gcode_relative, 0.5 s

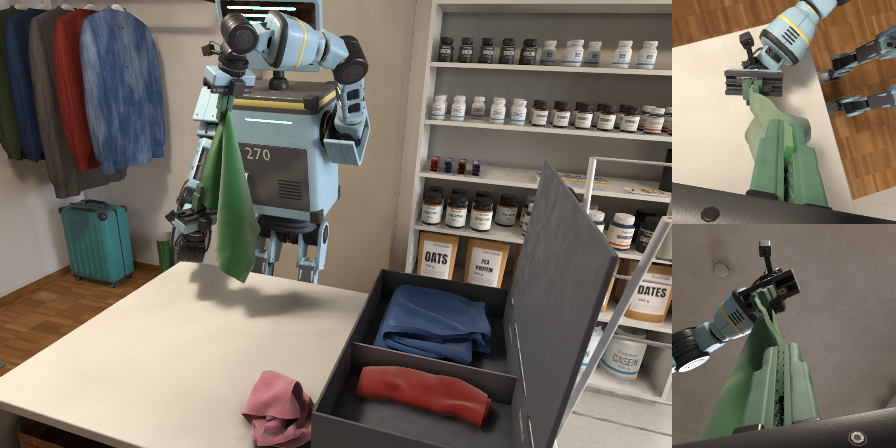R 491 -8 1140, 7 30 95, 96 -28 2, 3. L 468 52 1328, -17 -37 -91, -89 46 -2, 3. Base. Camera 1455 673 1467, -89 -28 -35, -31 95 4

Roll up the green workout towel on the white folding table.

T1 G91 G1 X0.0 Y0.0 Z0.0 A0.0 B0.0 C0.0 S0.5
T2 G91 G1 X0.0 Y0.0 Z0.0 A0.0 B0.0 C0.0 S0.6
